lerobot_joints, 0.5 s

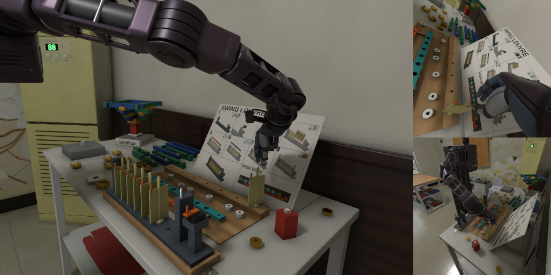R joints 73 56 -100 45 141 -55 -84, 539 -396 934, 0 0 -100, 63 78 0, 13, tips 13 27 105, 20 52 105, 5 52 105, -8 34 55, -18 33 50. Torso joints 767. Base. Camera -4 -762 1143, 66 71 -23, 74 -67 2
{"j1.pos": 72.6, "j2.pos": 55.7, "j3.pos": -99.5, "j4.pos": 45.3, "j5.pos": 141.1, "j6.pos": -54.9, "j7.pos": -83.8, "grip.pos": 16, "thumb_x.pos": 12.8, "thumb_y.pos": 26.7, "thumb_z.pos": 104.7, "index_x.pos": 19.6, "index_y.pos": 51.9, "index_z.pos": 104.8, "middle_x.pos": 5.5, "middle_y.pos": 51.8, "middle_z.pos": 105.5, "ring_x.pos": -8.1, "ring_y.pos": 34.2, "ring_z.pos": 55.0, "little_x.pos": -17.8, "little_y.pos": 32.8, "little_z.pos": 50.0, "t1.pos": 766.6, "forward.pos": 0.0, "left.pos": 0.0, "turn_left.pos": 0.0}

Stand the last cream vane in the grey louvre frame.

{"j1.pos": 65.4, "j2.pos": 48.8, "j3.pos": -95.4, "j4.pos": 32.3, "j5.pos": 143.9, "j6.pos": -57.1, "j7.pos": -91.2, "grip.pos": 23, "thumb_x.pos": 12.8, "thumb_y.pos": 23.7, "thumb_z.pos": 104.7, "index_x.pos": 19.6, "index_y.pos": 54.9, "index_z.pos": 105.8, "middle_x.pos": 5.5, "middle_y.pos": 54.8, "middle_z.pos": 105.5, "ring_x.pos": -8.1, "ring_y.pos": 34.3, "ring_z.pos": 54.3, "little_x.pos": -17.6, "little_y.pos": 33.0, "little_z.pos": 49.8, "t1.pos": 766.6, "forward.pos": 0.0, "left.pos": 0.1, "turn_left.pos": 0.0}
